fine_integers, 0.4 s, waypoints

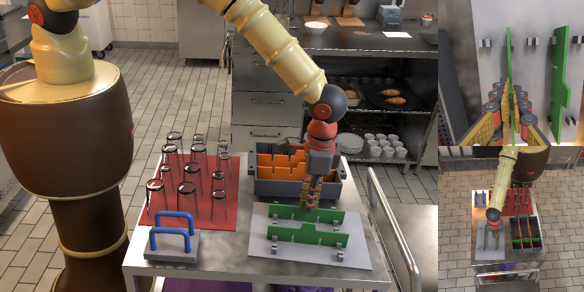R 702 -357 65, 0 0 -100, -16 -99 0, 3. Base. Camera 461 -1072 699, 2 84 -54, 100 -2 0
70198,-35704,6450,-31285,2534,58,314,0,0,0

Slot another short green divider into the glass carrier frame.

70112,-34740,12746,-31192,3723,-3,4,0,-1,0
